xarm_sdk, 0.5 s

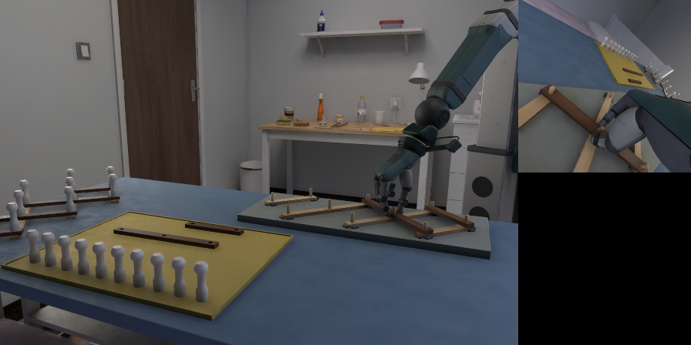R -70 -583 822, 6 1 -100, -32 -95 -3, 8, tips 16 30 125, 16 60 126, 7 44 66. Base. Camera 535 -1390 1127, -79 57 -22, 58 81 -1
arm.set_servo_cartesian([-69.8, -583.1, 822.3, -178.3, -3.1, -18.7])
arm.set_gripper_position(68)
arm.move_thumb(16.1, 29.5, 124.5)
arm.move_index(15.9, 60.4, 125.6)
arm.move_middle(6.8, 44.1, 66.1)
base.move(0.0, 0.0, 0.0)

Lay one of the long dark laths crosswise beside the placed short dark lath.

arm.set_servo_cartesian([-69.9, -583.0, 821.7, -178.3, -3.2, -18.7])
arm.set_gripper_position(175)
arm.move_thumb(15.4, 22.6, 124.8)
arm.move_index(14.6, 71.9, 125.5)
arm.move_middle(6.8, 43.1, 70.1)
